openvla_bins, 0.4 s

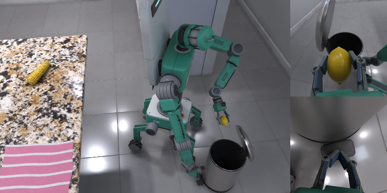R 403 625 2039, 46 69 56, -27 71 -65, 0. L 542 174 1827, 26 96 -12, -92 21 -33, 52. Base. Camera 1951, 0 -68 -74

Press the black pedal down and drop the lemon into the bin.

128 128 128 128 128 128 0 118 197 131 128 132 130 113 128 128 128
